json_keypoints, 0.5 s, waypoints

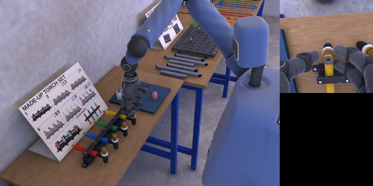R 573 31 87, 0 0 -100, 4 100 0, 27, tips 0 -25 177, 15 23 178, -15 25 178. Base. Camera -79 963 998, 45 -68 -58, -86 -52 -5
{"arm": {"points": [573.4, 31.3, 206.7, 572.1, 7.4, 86.8, 574.0, 54.2, 86.7], "thumb": [0.0, -25.4, 176.7], "index": [15.2, 23.4, 177.9], "middle": [-15.2, 24.5, 178.2]}, "base": [0.0, 0.0, 0.000]}

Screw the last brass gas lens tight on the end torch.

{"arm": {"points": [577.0, 32.4, 206.8, 595.8, 17.7, 86.8, 557.9, 46.5, 86.8], "thumb": [0.0, -25.6, 176.7], "index": [15.2, 23.5, 177.8], "middle": [-15.2, 24.2, 178.1]}}
